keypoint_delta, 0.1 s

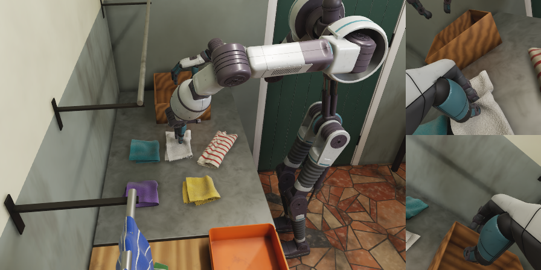R -114 885 1631, -34 94 -3, -94 -34 -9, 44, tips 21 26 153, 30 90 155, 6 91 154. L -121 1065 1386, -2 100 4, 14 4 -99, 2, tips 21 -42 154, 29 -65 155, 6 -65 155. Base. Camera 1913, 0 60 80, 100 1 0

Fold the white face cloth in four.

R500501500501500500500500500t500500500i500501500m500500501 L499484500501500504502501496t503473490i500519492m500508496 B500500500
